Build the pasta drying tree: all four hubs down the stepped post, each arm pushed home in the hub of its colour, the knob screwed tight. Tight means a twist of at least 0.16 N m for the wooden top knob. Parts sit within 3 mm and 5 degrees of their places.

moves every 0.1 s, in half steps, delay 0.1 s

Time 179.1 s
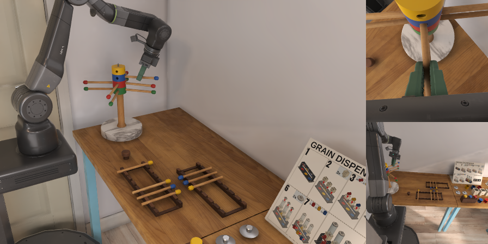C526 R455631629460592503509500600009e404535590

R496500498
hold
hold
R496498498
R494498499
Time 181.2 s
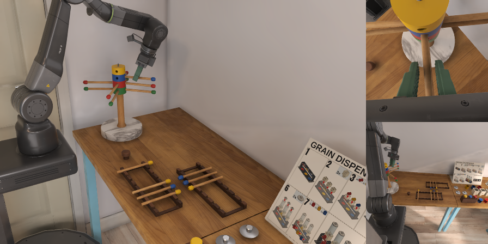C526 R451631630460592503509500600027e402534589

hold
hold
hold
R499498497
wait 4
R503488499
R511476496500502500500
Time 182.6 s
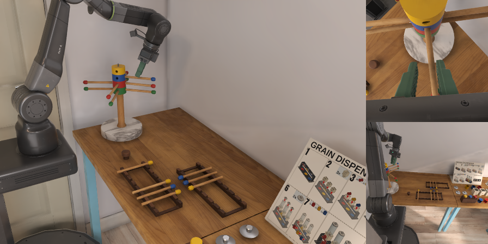C526 R456624627460592506515500599027e402533586

R550490408500556500500
R550500406501560498500
R550514408500562500500
R548526412500564500500
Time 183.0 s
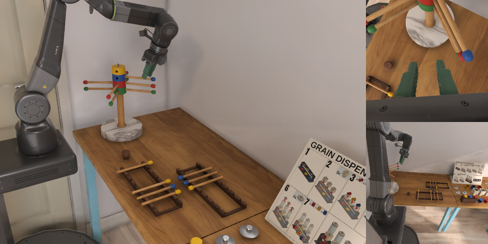C526 R467621608466592521552500586027e403531576

R550538417498566499500
R548548421498566499500
R546558426500564500500
R543566427500564500500
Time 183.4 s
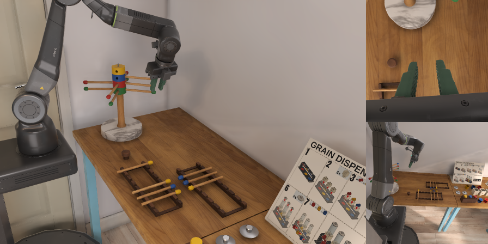C526 R478629590479591535586500551027e407532568

R543572432499562497500
R541576433499562497500
R540580435498560499500
R540582435498560499500
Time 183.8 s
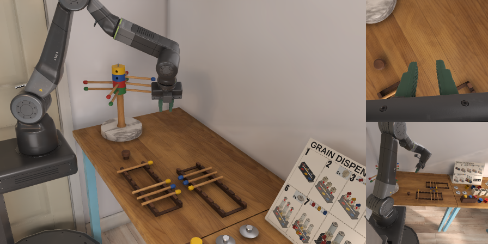C526 R488645575498591541600500506027e415535562

R541582433500558500500
R542580429501558498500
R542578425498558499500
R542574420498556499500
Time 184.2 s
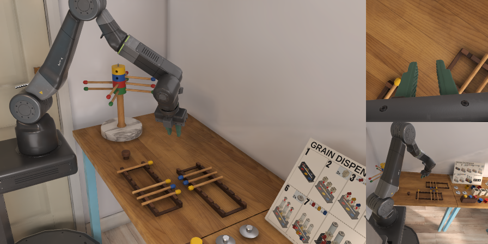C526 R497663560515591538592501462027e426542555

R545566415498554499500
R544558410498554499500
R540548419499548497500
R532536433499538497500
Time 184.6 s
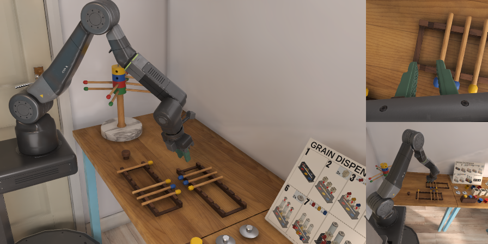C526 R507678541529592528569501428027e437551547

R523522453498526499500
R513512471500516500500
R504504486
hold
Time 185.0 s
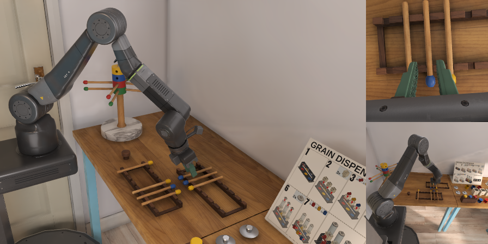C526 R513684530535591521552500415027e441556543

R497498501498500499500
hold
hold
hold
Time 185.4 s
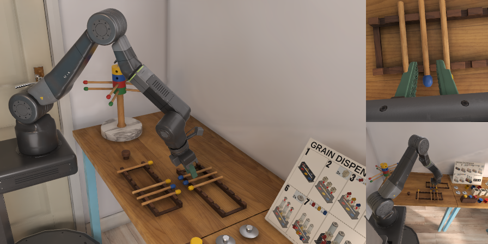C526 R513685529535591521551500414027e442557543

hold
R511504509
R524514520
R538530528
R545540531
R535538524
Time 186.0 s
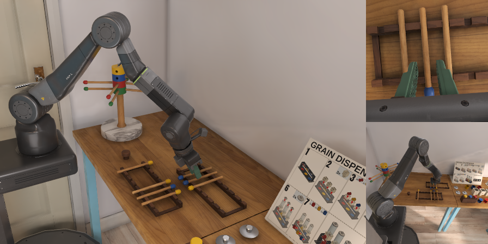C526 R518688533535591521551500414027e446560545

R518526513
R505512504
hold
hold
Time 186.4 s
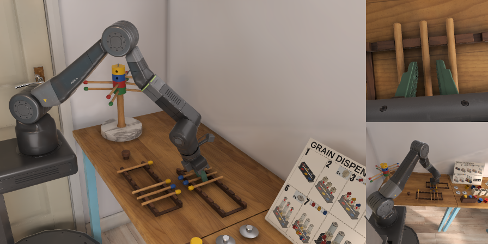C526 R524695536535591521551500414027e451566546

R497498501500500500474
hold
hold
hold
hold
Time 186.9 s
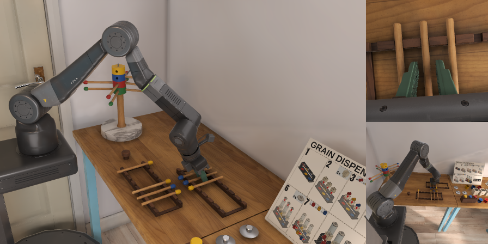C526 R524695536535591521551500414014e451567546

hold
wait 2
R500484500
R497470503
R483452514500496500500
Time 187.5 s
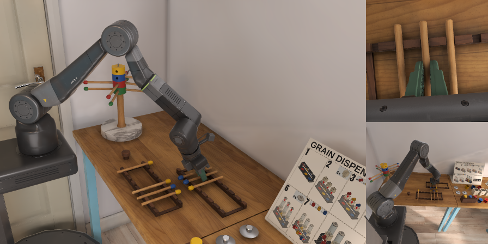C526 R524693536535591521551500414009e450566547

R465440530500494500500
R442432551500488500500
R425428565500484500500
R417426574500482500500
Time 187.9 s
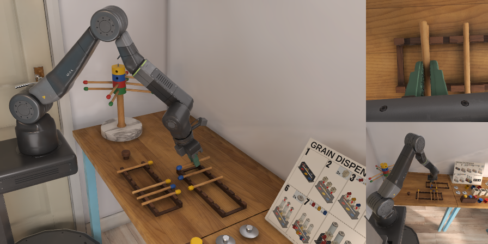C526 R515680544534591523557500418009e442555550

R414428576502480501500
R414430576502476501500
R414430576500474500500
R412428579499472502500
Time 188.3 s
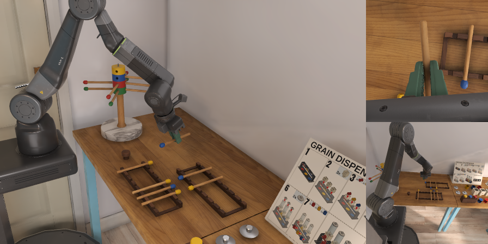C526 R497665560530591528569500428009e424540558

R412428579499470502500
R411430577502468501500
R411432577502464501500
R412432575499460502500
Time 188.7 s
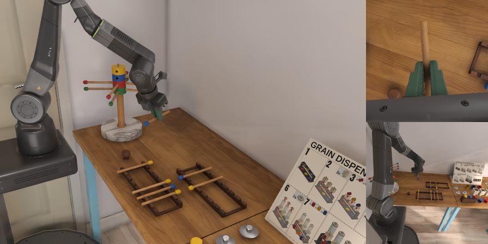C526 R478650577523591534584499445009e403530563

R414432576499456502500
R415432574502456501500
R415432572502460501500
R425438565502468501500
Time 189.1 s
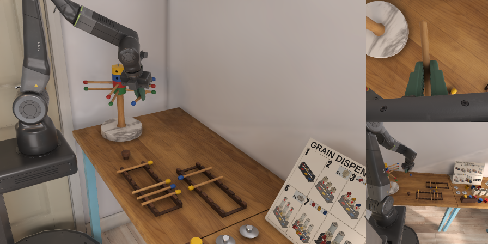C526 R460636593511592539596499473009e382524564

R439448554502474501500
R457464538502482501500
R474478524502490501500
R489490510
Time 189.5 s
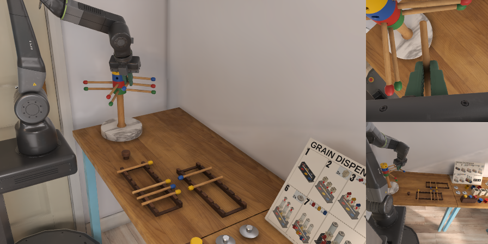C526 R448626603505591540599499489009e369523561

hold
hold
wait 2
R502500501
hold
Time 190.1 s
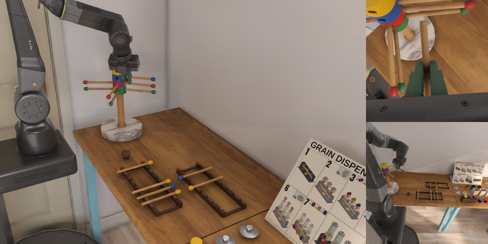C526 R447625603504591541600500490009e367523560

R502500501
hold
hold
hold
R490502502
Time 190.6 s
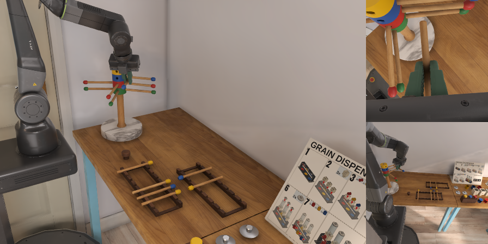C526 R448625604504591541600500490009e368523560

R479506504
R462512507
R447516511500502500500
R440518511
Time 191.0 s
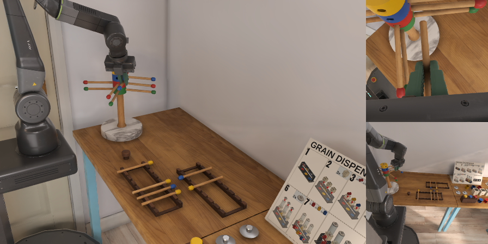C526 R442627605504591541599500490009e365523559

R443516510499502502500
R457512507499502502500
R475508506
R490504509
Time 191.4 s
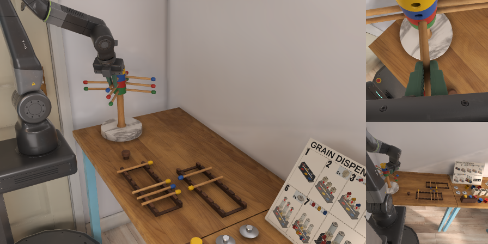C526 R431630607505591540599500488009e358523555

R498502510
R500500509
R502500510
R501500512
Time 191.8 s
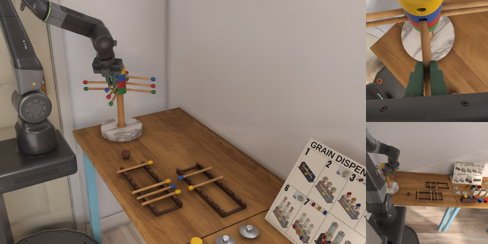C526 R431631609505591540599500488009e358523554

R501500512
hold
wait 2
R499498502
R499498506
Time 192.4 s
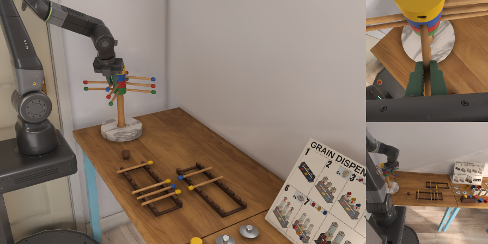C526 R431631610504591540599500488009e359523555

R500500509
R502500510
R502500510
R502500510
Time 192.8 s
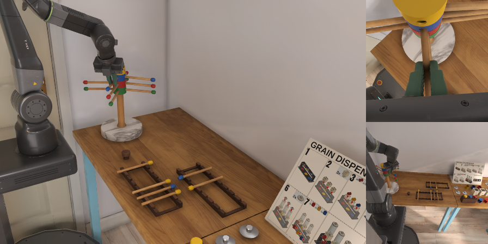C526 R431631612504591540599500488009e360523555

R501500507
R500498504
hold
hold
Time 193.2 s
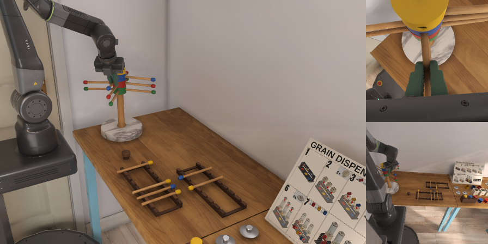C526 R431631613504592540599500488009e361523556

hold
R499500502500500500517
hold
hold
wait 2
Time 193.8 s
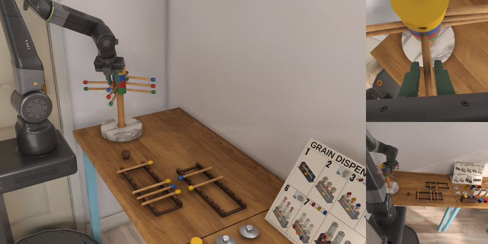C526 R431631613505592540599500488026e361523556

hold
R500500500
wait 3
R499488493
R500476485
R509464471501504498500
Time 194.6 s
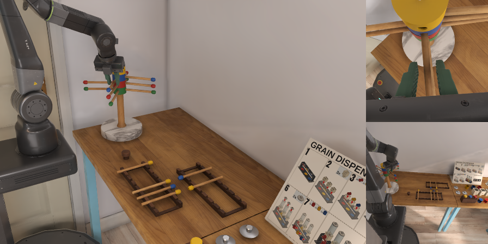C526 R431629613504592540599500488026e360523555

R525458454500506500500
R550464432500512500500
R572478418500518500500
R586496411500524500500
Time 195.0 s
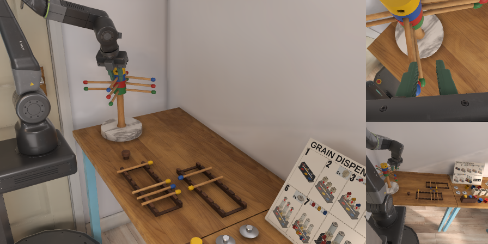C526 R439621601508591540598500481026e355523554

R593514410500528500500
R592534412498530499500
R589552417498532499500
R585568426498534499500
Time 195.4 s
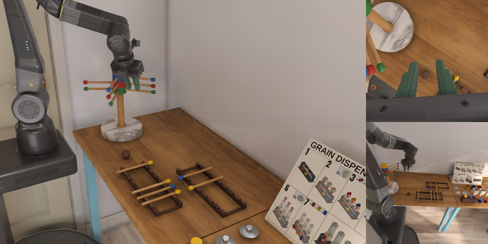C526 R458626582515591538592500462026e367523560

R580582433498534499500
R574590441498534499500
R571596444500532500500
R567600447500530500500
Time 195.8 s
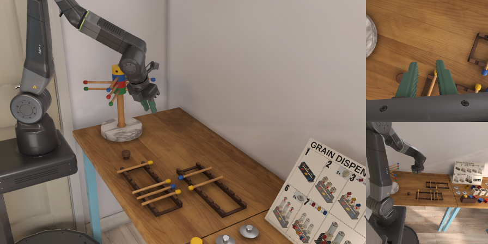C526 R475643568524591533580501440026e390526560

R567600447498530499500
R566598444499528497500
R568596441499526497500
R570590437498524499500
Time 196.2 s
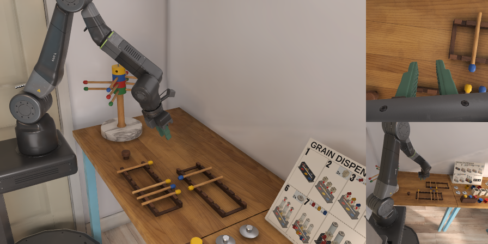C526 R490664556530591528566501425026e414535557

R569582434498522499500
R563568438498518499500
R552552447498514499500
R536534463500510500500
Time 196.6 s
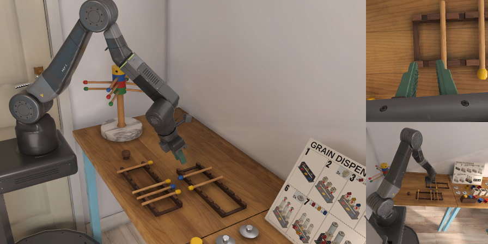C526 R504681542534592522555500416026e434548550

R521520477
R509508489499502497500
hold
hold
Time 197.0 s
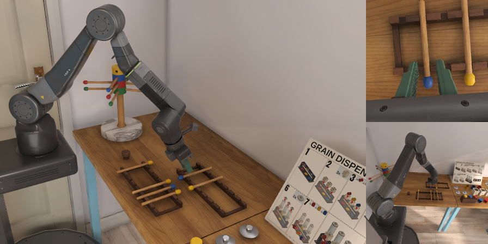C526 R509685537535591521552500414026e440554547

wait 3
R497498503
R495496502
hold
hold
